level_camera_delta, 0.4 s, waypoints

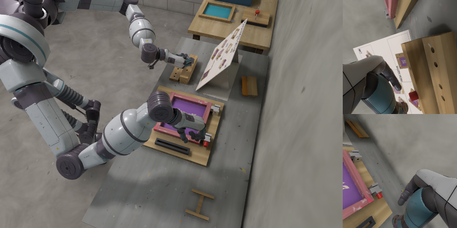R 86 825 443, 5 98 -18, 100 -3 9, 13, tips 21 34 153, 23 81 155, 9 54 93. L 103 896 1028, 67 31 68, -71 2 70, 18, tips 21 -31 153, 23 -85 155, 9 -55 93. Base. Camera 997, 0 82 57, 100 0 0

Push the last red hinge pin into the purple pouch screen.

R469466506454474493501t500500500i500499500m500500500 L503507503501501499499t500500500i500500500m499500500 B500500500
